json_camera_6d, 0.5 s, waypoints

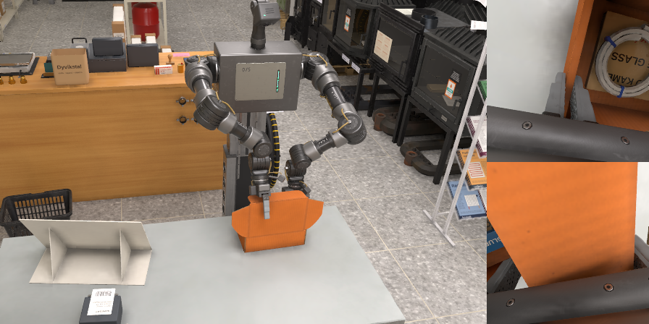R 76 202 1914, 7 99 8, 22 6 -97, 110. L 223 222 2096, 2 96 29, -97 9 -22, 9. Base. Camera 2162, 4 -85 -52
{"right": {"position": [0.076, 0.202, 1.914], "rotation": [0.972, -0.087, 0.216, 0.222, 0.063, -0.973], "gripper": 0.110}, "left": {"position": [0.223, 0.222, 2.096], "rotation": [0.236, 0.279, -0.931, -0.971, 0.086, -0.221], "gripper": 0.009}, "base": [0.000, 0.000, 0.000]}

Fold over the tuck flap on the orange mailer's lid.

{"right": {"position": [0.086, 0.242, 1.885], "rotation": [0.972, -0.086, 0.218, 0.193, -0.234, -0.953], "gripper": 0.110}, "left": {"position": [0.224, 0.224, 2.097], "rotation": [0.236, 0.279, -0.931, -0.971, 0.088, -0.220], "gripper": 0.000}, "base": [0.000, 0.000, 0.000]}
